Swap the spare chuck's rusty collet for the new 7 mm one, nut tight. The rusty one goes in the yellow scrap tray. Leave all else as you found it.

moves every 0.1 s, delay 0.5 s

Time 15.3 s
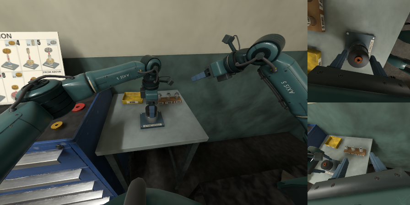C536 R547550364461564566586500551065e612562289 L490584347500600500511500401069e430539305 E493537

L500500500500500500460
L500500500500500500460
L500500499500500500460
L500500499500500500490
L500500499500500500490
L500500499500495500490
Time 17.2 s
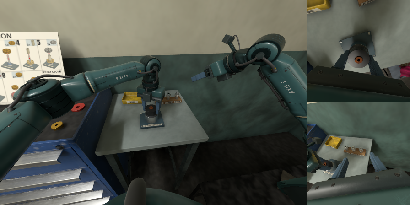C536 R547549364461564566586500551065e612562289 L490584347500600501593500465057e429538304 E493537

L501500499499450501500
L501500499499451501500
L501500499499451501500
L501500499499451501500
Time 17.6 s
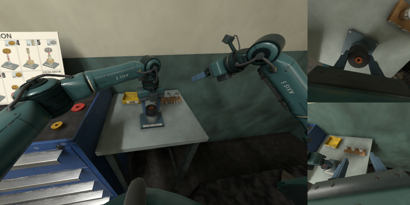C536 R547550364461564566586500551065e612562289 L490584347500600500589499545057e429538304 E493537

L501500499499458500500
L501500499499469500500
L501500499498482500500
hold
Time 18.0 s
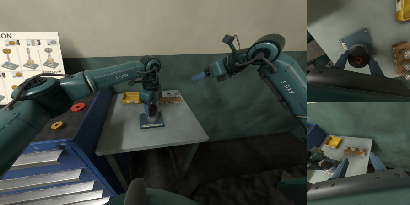C536 R547549364461564566586500551065e612562289 L490584347500600501535499594057e429537304 E493537

L501500499499498500500
hold
hold
hold
